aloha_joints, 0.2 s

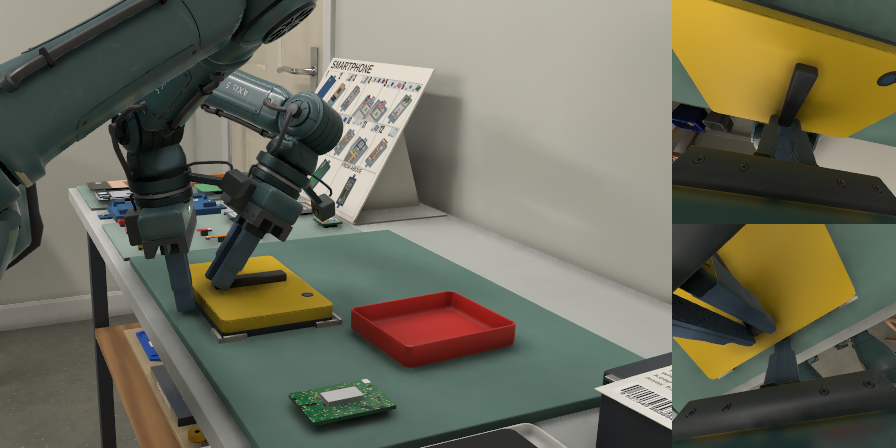R joints 121 -2 -111 111 -75 63 -55, 320 66 28, 16 0 -99, -33 -94 -5, 0. L joints 104 22 -108 91 -47 93 -118, 365 72 50, -55 0 -84, 0 -100 0, 17. Torso joints 245. Base. Camera 118 -780 341, 41 88 -25, 91 -42 2
[1.814, 0.391, -1.887, 1.585, -0.822, 1.619, -2.052, 0.15, 2.114, -0.038, -1.939, 1.936, -1.313, 1.093, -0.957, 0.00, 0.245, 0.000, 0.000, 0.000]

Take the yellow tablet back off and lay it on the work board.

[1.815, 0.394, -1.887, 1.592, -0.822, 1.616, -2.048, 0.00, 2.106, -0.034, -1.945, 1.921, -1.315, 1.095, -0.974, 0.01, 0.245, 0.000, 0.000, 0.000]
